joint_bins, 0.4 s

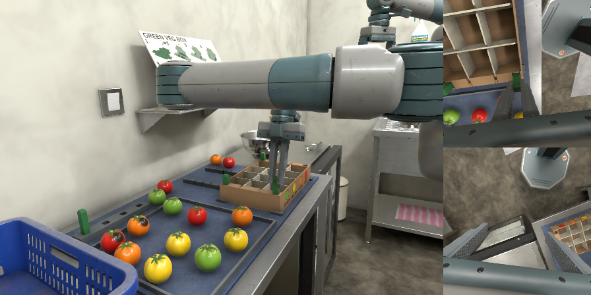R joints 124 49 -93 112 -61 102 -114, 489 -256 380, 0 0 -100, 0 100 0, 128. L joints 92 42 -97 129 -85 99 28, 428 231 108, -14 23 -96, -86 -52 0, 15. Torso joints 768. Base. Camera -190 709 405, 87 -43 -24, -45 -89 -5

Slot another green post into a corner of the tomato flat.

128 128 128 128 128 128 128 255 122 129 125 128 121 126 127 0 128 128 128 128
